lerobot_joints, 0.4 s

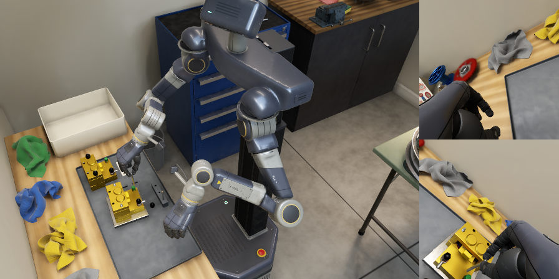R joints 23 42 -74 111 10 -96 55, 453 -26 183, 5 0 -100, 99 9 5, 0, tips 15 38 124, 16 55 126, 6 45 67, -10 41 59, -22 40 54. L joints 83 43 -93 127 18 -90 49, 410 273 175, 1 0 -100, -94 -34 -1, 8, tips 15 -30 124, 15 -63 126, 6 -43 74, -10 -40 66, -21 -39 59. Torso joints 646. Base. Camera 638 915 1272, -34 -62 -71, -88 48 0
{"right_j1.pos": 23.0, "right_j2.pos": 41.9, "right_j3.pos": -73.7, "right_j4.pos": 111.3, "right_j5.pos": 9.8, "right_j6.pos": -95.8, "right_j7.pos": 54.5, "right_grip.pos": 0, "right_thumb_x.pos": 14.7, "right_thumb_y.pos": 38.1, "right_thumb_z.pos": 124.4, "right_index_x.pos": 16.1, "right_index_y.pos": 54.8, "right_index_z.pos": 126.0, "right_middle_x.pos": 6.4, "right_middle_y.pos": 44.6, "right_middle_z.pos": 66.6, "right_ring_x.pos": -9.7, "right_ring_y.pos": 41.2, "right_ring_z.pos": 59.0, "right_little_x.pos": -21.6, "right_little_y.pos": 40.2, "right_little_z.pos": 54.1, "left_j1.pos": 83.1, "left_j2.pos": 43.2, "left_j3.pos": -93.5, "left_j4.pos": 126.8, "left_j5.pos": 17.9, "left_j6.pos": -90.4, "left_j7.pos": 49.5, "left_grip.pos": 8, "left_thumb_x.pos": 15.1, "left_thumb_y.pos": -30.3, "left_thumb_z.pos": 124.3, "left_index_x.pos": 15.1, "left_index_y.pos": -63.2, "left_index_z.pos": 125.7, "left_middle_x.pos": 6.4, "left_middle_y.pos": -43.3, "left_middle_z.pos": 73.9, "left_ring_x.pos": -9.8, "left_ring_y.pos": -40.4, "left_ring_z.pos": 65.9, "left_little_x.pos": -21.3, "left_little_y.pos": -39.1, "left_little_z.pos": 59.4, "t1.pos": 646.0, "forward.pos": 0.0, "left.pos": 0.0, "turn_left.pos": 0.0}

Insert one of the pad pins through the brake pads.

{"right_j1.pos": 27.2, "right_j2.pos": 49.9, "right_j3.pos": -66.9, "right_j4.pos": 98.0, "right_j5.pos": 27.4, "right_j6.pos": -78.8, "right_j7.pos": 32.8, "right_grip.pos": 0, "right_thumb_x.pos": 15.6, "right_thumb_y.pos": 44.3, "right_thumb_z.pos": 122.5, "right_index_x.pos": 17.0, "right_index_y.pos": 48.9, "right_index_z.pos": 124.0, "right_middle_x.pos": 6.4, "right_middle_y.pos": 44.6, "right_middle_z.pos": 66.5, "right_ring_x.pos": -9.7, "right_ring_y.pos": 41.3, "right_ring_z.pos": 58.7, "right_little_x.pos": -21.3, "right_little_y.pos": 40.2, "right_little_z.pos": 54.2, "left_j1.pos": 83.2, "left_j2.pos": 43.2, "left_j3.pos": -93.5, "left_j4.pos": 126.9, "left_j5.pos": 17.9, "left_j6.pos": -90.5, "left_j7.pos": 49.5, "left_grip.pos": 8, "left_thumb_x.pos": 15.3, "left_thumb_y.pos": -30.4, "left_thumb_z.pos": 124.8, "left_index_x.pos": 15.4, "left_index_y.pos": -63.5, "left_index_z.pos": 125.8, "left_middle_x.pos": 6.3, "left_middle_y.pos": -43.3, "left_middle_z.pos": 74.0, "left_ring_x.pos": -9.9, "left_ring_y.pos": -40.4, "left_ring_z.pos": 65.5, "left_little_x.pos": -20.9, "left_little_y.pos": -39.2, "left_little_z.pos": 58.8, "t1.pos": 645.7, "forward.pos": 0.1, "left.pos": 0.0, "turn_left.pos": 0.0}
